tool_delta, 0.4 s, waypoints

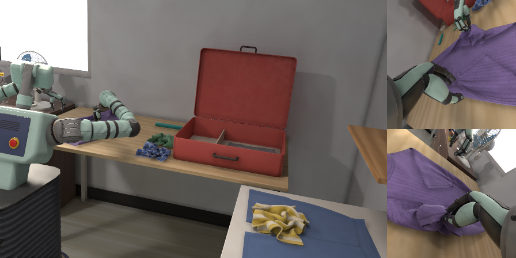R -508 657 1984, 0 100 0, -65 0 76, 0, tips 13 35 103, 18 47 105, 3 48 104. L -773 615 2076, 0 100 0, -93 0 -37, 33, tips 13 -17 105, 18 -62 106, 3 -62 105. Base. Camera 748, 2 31 95, 100 -8 0

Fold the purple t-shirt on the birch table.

R515522517500500500499t503525487i499483492m502492496 L500500500500500500499t500500500i500500500m500500500 B500500500
